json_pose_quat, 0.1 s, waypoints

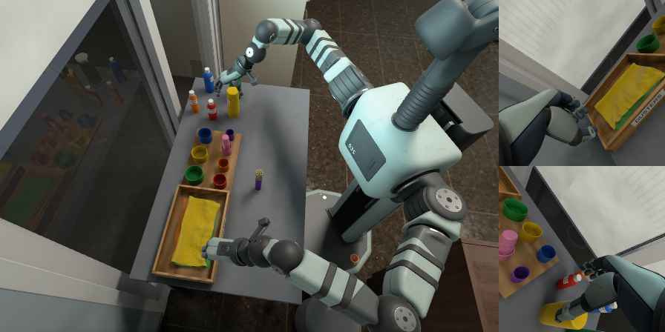R 402 -455 181, -1 1 -100, 95 -30 -1, 76, tips 12 -5 105, 18 84 106, 3 84 106, -11 84 102. L 593 111 179, 12 -8 -99, -87 47 -14, 24, tips 12 -21 104, 17 -58 105, 3 -58 105, -10 -58 102. Base. Camera 576 306 971, -16 -47 -87, -95 30 1
{"right": {"position": [0.402, -0.455, 0.181], "rotation": [0.005, -0.807, -0.591, 0.003], "gripper": 0.076, "thumb": [0.012, -0.005, 0.105], "index": [0.018, 0.084, 0.106], "middle": [0.003, 0.084, 0.106], "ring": [-0.011, 0.084, 0.102]}, "left": {"position": [0.593, 0.111, 0.179], "rotation": [0.032, -0.509, 0.858, -0.064], "gripper": 0.024, "thumb": [0.012, -0.021, 0.104], "index": [0.017, -0.058, 0.105], "middle": [0.003, -0.058, 0.105], "ring": [-0.010, -0.058, 0.102]}, "base": [0.000, 0.000, 0.000]}

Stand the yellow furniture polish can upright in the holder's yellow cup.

{"right": {"position": [0.386, -0.489, 0.175], "rotation": [0.000, -0.811, -0.585, 0.001], "thumb": [0.013, -0.004, 0.105]}, "left": {"position": [0.593, 0.112, 0.180], "gripper": 0.025, "thumb": [0.013, -0.020, 0.105], "middle": [0.003, -0.059, 0.106], "ring": [-0.010, -0.057, 0.102]}}
